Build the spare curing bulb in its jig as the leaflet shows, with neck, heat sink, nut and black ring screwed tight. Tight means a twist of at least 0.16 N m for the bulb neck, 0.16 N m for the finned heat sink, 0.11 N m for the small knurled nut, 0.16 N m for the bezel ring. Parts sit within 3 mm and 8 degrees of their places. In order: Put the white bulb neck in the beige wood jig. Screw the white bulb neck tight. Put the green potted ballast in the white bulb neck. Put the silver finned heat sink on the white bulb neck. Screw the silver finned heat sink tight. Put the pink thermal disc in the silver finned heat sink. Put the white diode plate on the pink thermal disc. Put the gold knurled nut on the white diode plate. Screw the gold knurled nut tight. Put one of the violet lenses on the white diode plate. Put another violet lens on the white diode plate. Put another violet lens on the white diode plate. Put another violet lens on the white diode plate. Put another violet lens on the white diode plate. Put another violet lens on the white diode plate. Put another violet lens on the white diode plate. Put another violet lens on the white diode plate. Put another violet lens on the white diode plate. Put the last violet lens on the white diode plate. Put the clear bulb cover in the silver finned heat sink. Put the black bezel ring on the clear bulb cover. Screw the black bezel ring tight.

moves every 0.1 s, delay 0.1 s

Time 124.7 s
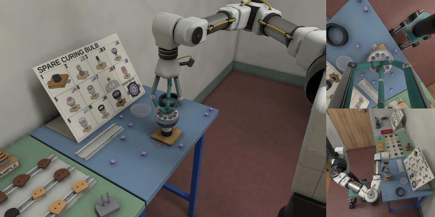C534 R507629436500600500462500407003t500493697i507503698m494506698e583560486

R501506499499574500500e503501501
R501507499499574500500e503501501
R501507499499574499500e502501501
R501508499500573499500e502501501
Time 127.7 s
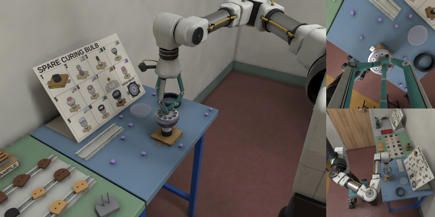C534 R508629436499600500543501590007t500494696i512498698m502512697e584556486

R499500501t500494502i498505500m492499501
R500500500501498500500t500489503i504508501m487502502
R501500500501488500500t500487504i506510502m485502503
R501500498501474500500t500488503i506510502m488497502
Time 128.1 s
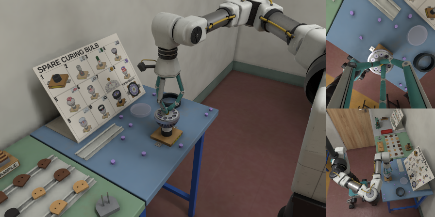C534 R507629436500600500543500590014t500487698i512503698m492512698e584556486

R501499498500455500500t500497501i501504501m495496501
R500499498500440500500t500501500i499501500e501505501
R500500499500431500500
R500499499500431500500
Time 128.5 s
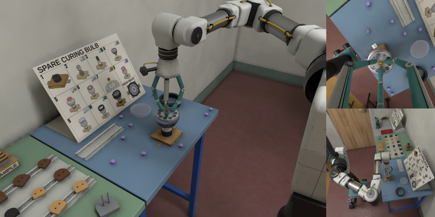C534 R507629436500600500489500599023t500482700i515509700m485509700e584557486

R500499498500440500500e502503501
R501499498500453500500t500504500i497498500m503498500
R501499499500472500500t500506500i495497500m505497500
R500500499500487500500t500506500
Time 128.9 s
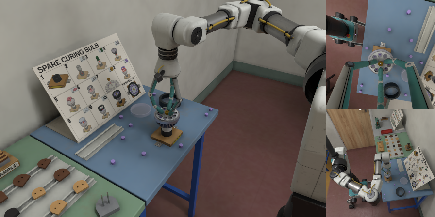C534 R507629436500600500429500570019t500485700i514508700m486508700e584558486

R500500499t500506500i495497500m505497500
Rt500502500i499500500m505497500
Rt500508497i491495497m509495497
Rt500515494i483490492m517490492
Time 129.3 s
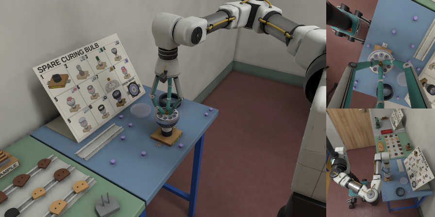C534 R507629436500600500424500565010t500489700i510507700m490506700e584558486

Rt500520491i476485488m524486487
Rt500516493i480488491m520488490
Ri483490492m517490492
Rt500514494i482489491m518489491
R501506498t500515494i480488490m519488490
R501510498500503500500m520488490
